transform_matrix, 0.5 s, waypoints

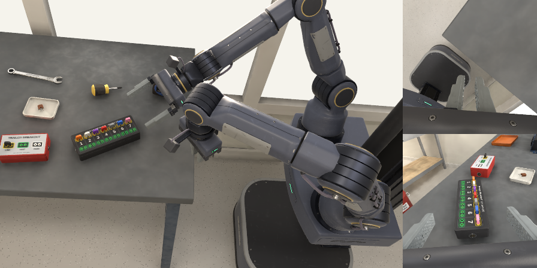R 671 -45 93, 79 46 -40, 50 -87 -1, 110. L 510 101 105, -7 -8 -99, 60 -80 3, 15. Camera 599 616 914, -10 -58 -81, -99 0 12
right matrix: 0.352 0.496 0.794 0.671 0.191 -0.868 0.458 -0.045 0.916 -0.010 -0.401 0.093; gripper: 0.110
left matrix: 0.800 0.597 -0.066 0.510 0.592 -0.802 -0.080 0.101 -0.101 0.025 -0.995 0.105; gripper: 0.015

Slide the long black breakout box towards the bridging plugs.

right matrix: 0.352 0.499 0.792 0.675 0.204 -0.867 0.455 -0.041 0.913 0.002 -0.407 0.089
left matrix: 0.785 0.611 -0.100 0.510 0.606 -0.791 -0.081 0.098 -0.129 0.003 -0.992 0.102
